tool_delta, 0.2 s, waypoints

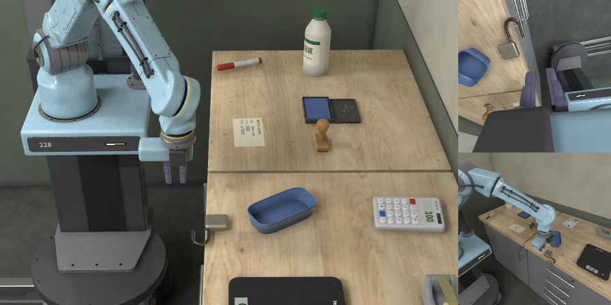R -107 913 1170, 0 100 1, -100 0 -1, 17. Camera 1051, 0 59 81, 100 1 0

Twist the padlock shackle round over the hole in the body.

R538481544500501500500
